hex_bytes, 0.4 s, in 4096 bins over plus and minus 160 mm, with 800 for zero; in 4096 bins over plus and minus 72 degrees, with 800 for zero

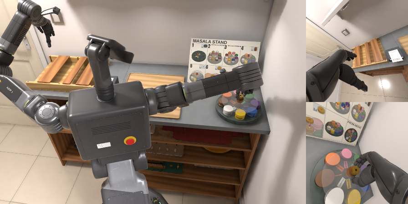R 447 945 1101, 0 100 0, 73 0 69, 37, tips 14 21 124, 24 73 125, 6 73 125, -10 40 65, -21 39 59. L -537 587 1168, 0 100 1, 18 1 -98, 96, tips 15 12 123, 21 -106 124, 4 -106 125, -13 -107 122, -28 -104 102. Base. Camera 1053, -3 66 75, 100 5 0

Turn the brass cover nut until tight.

7F97F97FC8097FB6229C28008008008008008008008008008008008008008008007FE7FC802800800800000800800800800800800800800800800800800800800800800800800
